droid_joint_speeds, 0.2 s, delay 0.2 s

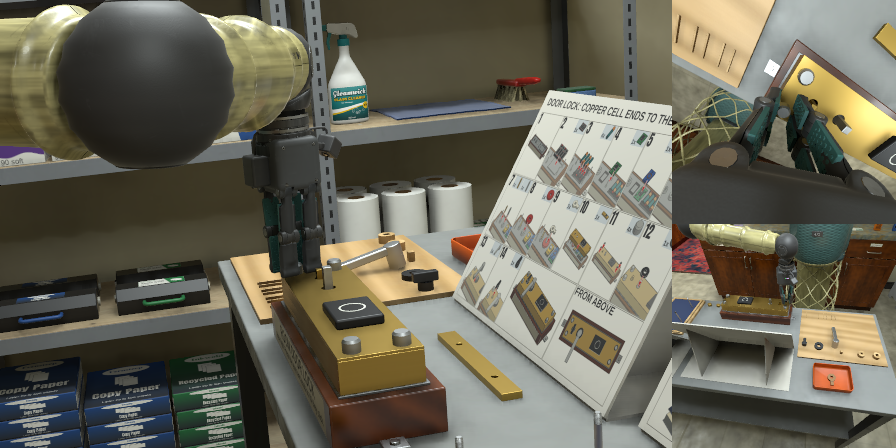R joints 87 44 89 123 -93 -89 61, 592 -89 104, 0 0 -100, 33 -94 0, 19. Torso joints 674. Camera 509 -1206 381, 12 97 -21, 99 -14 -8

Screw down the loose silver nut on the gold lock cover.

[-0.06, -0.01, -0.01, 0.00, -0.07, 0.01, -1.87, 0.83, 0.038]
